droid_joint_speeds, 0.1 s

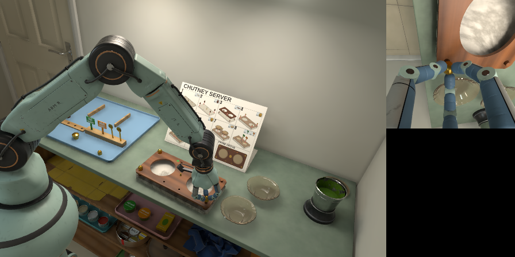R joints 55 41 98 18 29 -45, 332 -455 78, 16 -9 -98, 90 -41 18, 10, tips 0 -15 146, 9 5 145, -13 6 145. Torso joints 308. Base. Camera -315 -695 831, 74 36 -56, 48 -87 7

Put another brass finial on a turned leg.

[-0.02, 0.05, -0.01, 0.02, -0.04, 0.00, 1.00, 0.000, 0.000, 0.000, 0.000, 0.000, 0.010, 0.000, 0.000, 0.000, 0.000, 0.000, 0.000, 0.00]
